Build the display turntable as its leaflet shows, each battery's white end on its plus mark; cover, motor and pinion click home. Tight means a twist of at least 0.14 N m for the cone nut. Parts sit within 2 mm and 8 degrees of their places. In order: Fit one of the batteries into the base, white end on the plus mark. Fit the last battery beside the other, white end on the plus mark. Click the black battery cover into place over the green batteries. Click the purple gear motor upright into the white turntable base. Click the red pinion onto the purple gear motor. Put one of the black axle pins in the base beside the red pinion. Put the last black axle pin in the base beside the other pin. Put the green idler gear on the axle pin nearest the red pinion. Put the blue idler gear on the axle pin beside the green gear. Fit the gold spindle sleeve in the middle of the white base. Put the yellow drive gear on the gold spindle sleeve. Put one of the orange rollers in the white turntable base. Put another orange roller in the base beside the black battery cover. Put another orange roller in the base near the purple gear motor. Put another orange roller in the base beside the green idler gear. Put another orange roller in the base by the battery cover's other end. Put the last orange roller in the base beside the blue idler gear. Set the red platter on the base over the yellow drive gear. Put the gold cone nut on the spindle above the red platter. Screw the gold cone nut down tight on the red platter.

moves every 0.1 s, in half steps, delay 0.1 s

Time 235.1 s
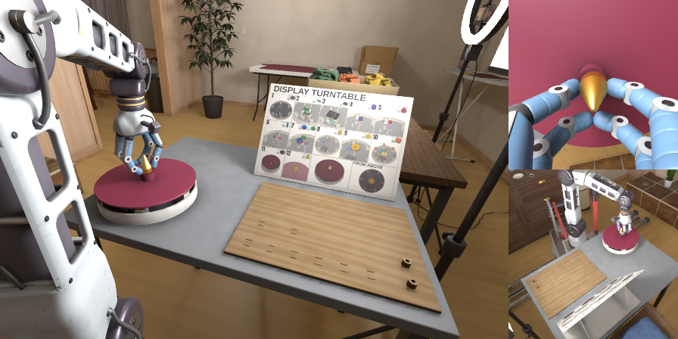C529 R430580401497600502435500424023t519482646i518520646m482507642r482492642e443500306

R518500508500622500500
R519500501500620500500
R519500497500620500500
R518500494500620500500
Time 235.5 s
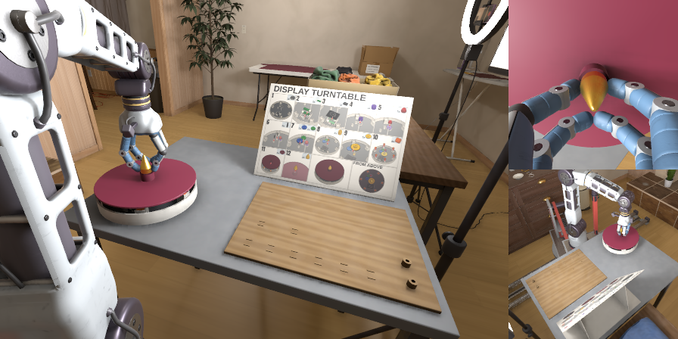C529 R434580402500600503400500502022t519482646i518520646m482507642r482492642e443500307

R516500492500620500500
R514498488500622500500
R511498485500622500500
R507500483500620500500
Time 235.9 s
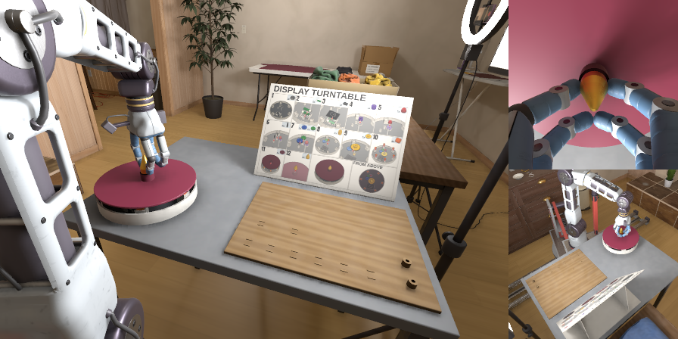C529 R437580400503600502439500579022t519482646i518520646m482507642r482492642e443500306

R503500482500620500500
R499500482500622500500
R494500482500622500500
R490500483500620500500
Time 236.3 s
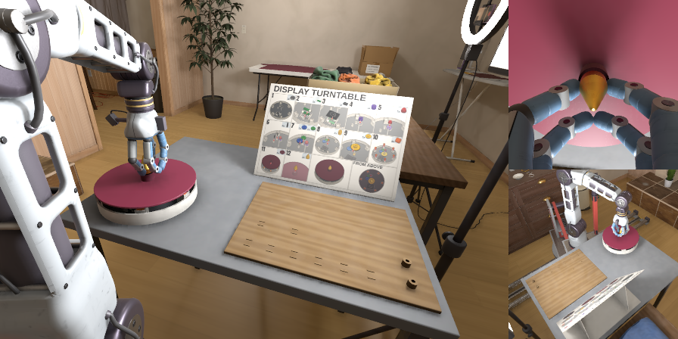C529 R438580396503600499523500597022t519481646i518520646m482507642r482492642e443500304

R486500486500620500500
R485500489502620501500
R483500493502622501500
R482500497500622500500
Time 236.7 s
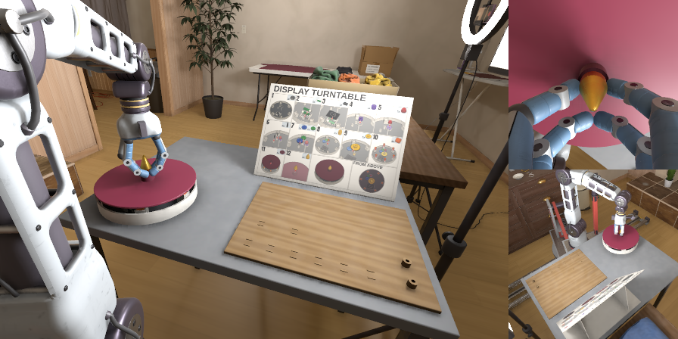C529 R435580393501600497590500544022t519481646i518520646m482507642r482492642e443500302

R482500501500620500500
R482500506500620500500
R485500511500622500500
R486500514500618500500
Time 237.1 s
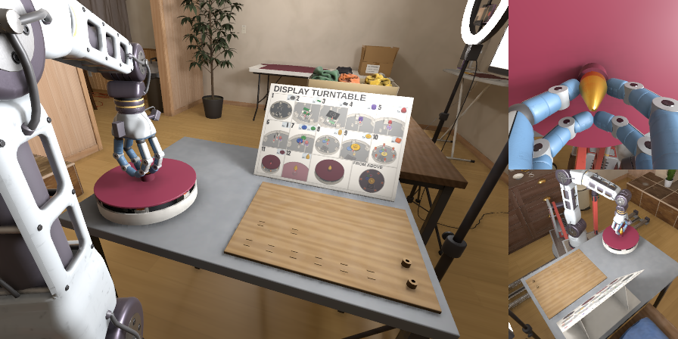C529 R431580393498600497591500458022t519481646i518520646m482507642r482492642e443500302

R490500513502602501500
R494500510502578501500
R497500507500544500500
R499500502500516500500
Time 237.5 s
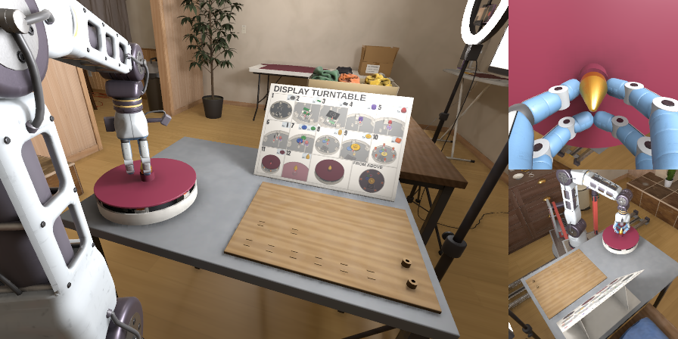C529 R429580396497600499539501408022t518481646i518520646m482507642r482492642e443500303

hold
hold
R500498500t500507498i500490498
Rt500502499i500497499
Rt500499500i500500499m500501500r500499500
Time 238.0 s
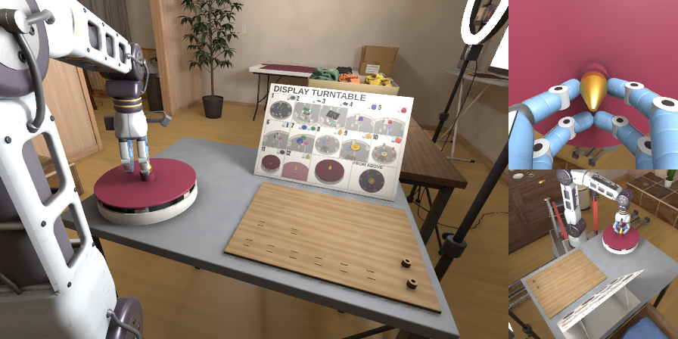C529 R429580396497600499532501405024t518481647i518521646m482507642r482492642e443500304

Ri500500499
Rt500499500i500501500m500502500r500498500
R500498500500496500500
R503498497500474500500t500497500i500503500m500504500r500496500
R505500493500446500500t500495500i500506500m500510502r500491502
R507502488498416499500t500496500m500512503r500488503
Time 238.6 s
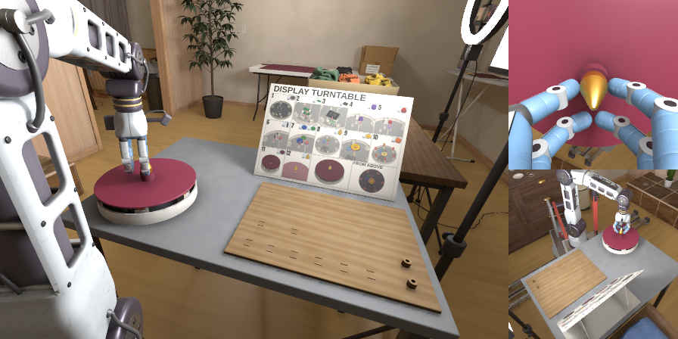C529 R429580396497600499536501407027t518479647i518522646m482509642r482490642e443500304

R510502487498398499500t500498500i500503500m500511503r500489503
R515500491500390500500i500499500m500508502r500492502
R516500494500388500500
R517500496500388500500i500498500m500503501r500497501
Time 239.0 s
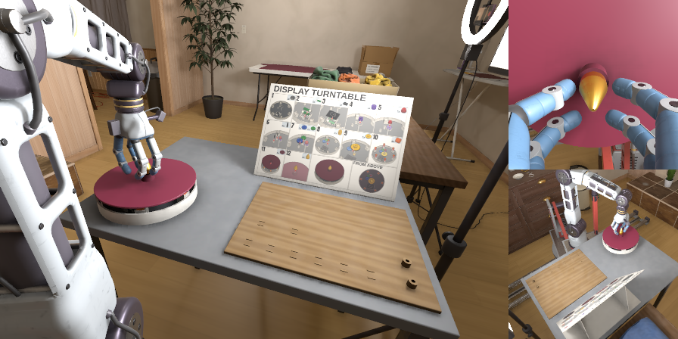C529 R431580394498600497589500455036t518475647i518527646m482522645r482478646e443500303

R518500499500388500500
R518500503500388500500
R515500506500388500500
R513500510500388500500
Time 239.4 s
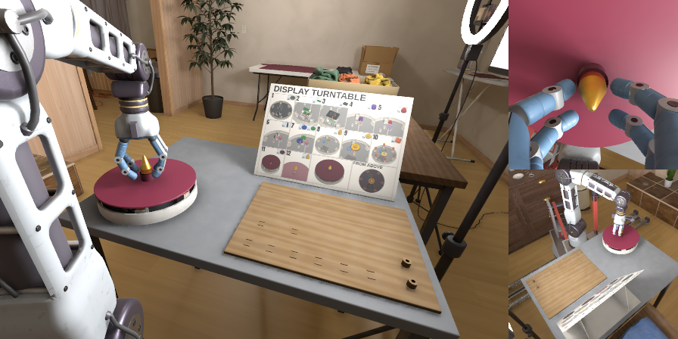C529 R435580393501600497594501535034t518475647i518525646m482524646r482475646e443500302

R512500512501388498500
R511500515501388498500
R506500516500388500500
R502502516498388499500
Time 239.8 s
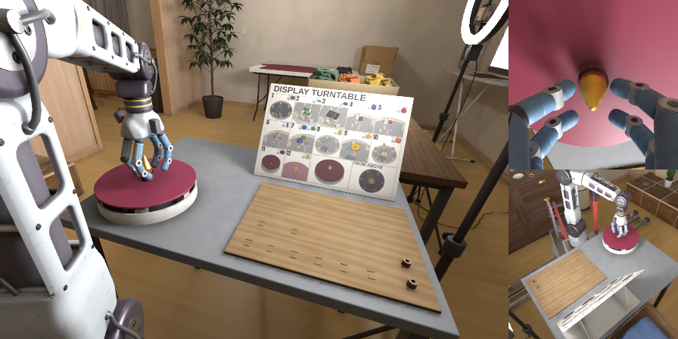C529 R438580396503600499538500593034t518475647i518525646m482524646r482475646e443500303

R499502517500388500500
R495500517500388500500
R494500515500392500500
R491500511500408500500
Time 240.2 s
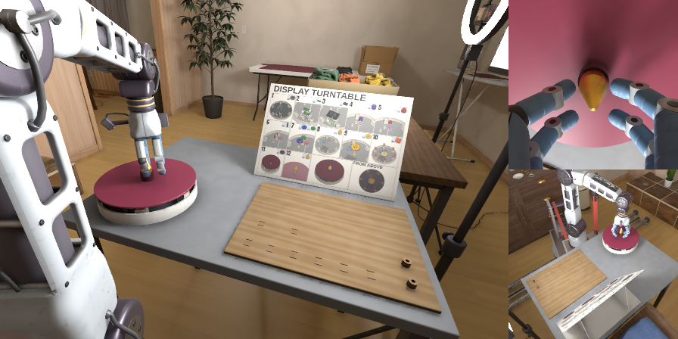C529 R438580400503600501457500591034t518475647i518525646m482524646r482475646e443500305

R492500510500428500500
R496500505500458500500
R499500502
R500500500
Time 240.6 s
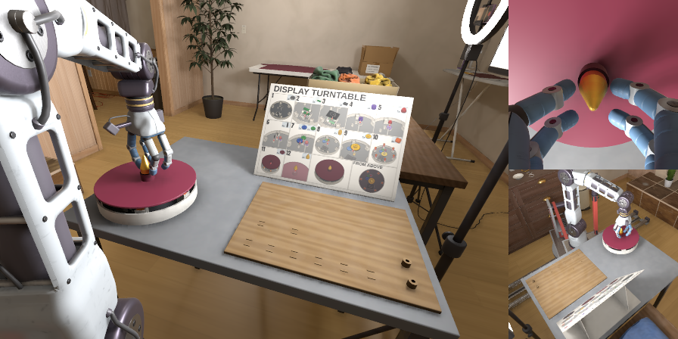C529 R436580402502600503417500556034t518475647i518525646m482524646r482475646e443500307

hold
Rt500502500i500499500m500499500r500501500
Rt500506500i500496500m500495500r500505500
Rt500509500i500492500m500492500r500508500
Rt500511500i500490500m500489500r500511500
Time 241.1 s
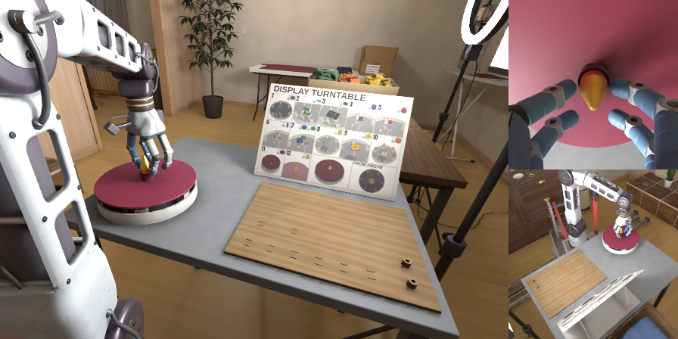C529 R436580402502600503417500556031t518477647i518524646m482523646r482476646e443500307

Rt500501499i500493500m500495500r500505500
Rt500500499i500501500m500495500r500505500
Rt500506498i500495498m500498499r500502499
Rt500511497i500490496m500493497r500507497
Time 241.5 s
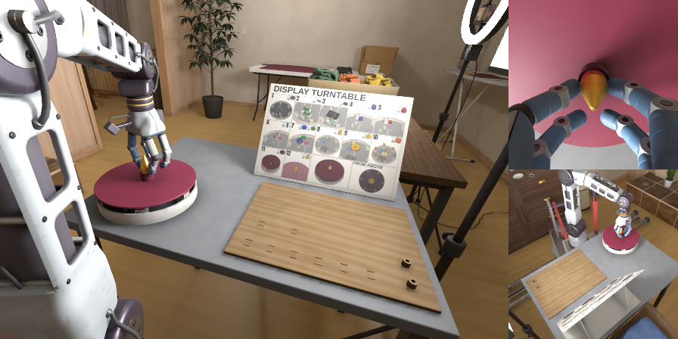C529 R436580402502600503417500556025t518480647i518521647m482515647r482485647e443500307

Rt500514496i500485495m500489495r500511495
Ri500484495m500490496r500510496
R500500500500502500500
R501500498500520500500
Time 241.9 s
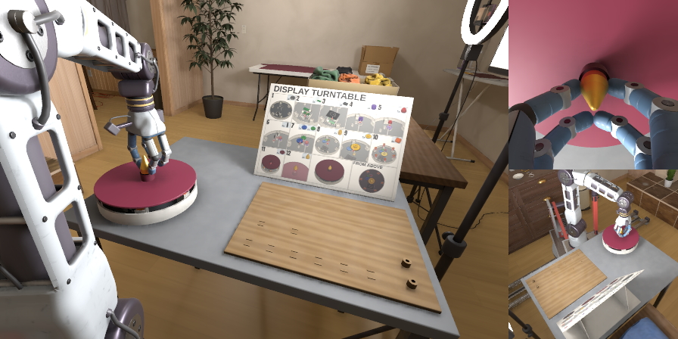C529 R436580402502600503417500556022t518482647i518521647m482507643r482493643e443500307

R504500495500544500500
R506500492500566500500
R506500490500580500500
R505500487500586500500
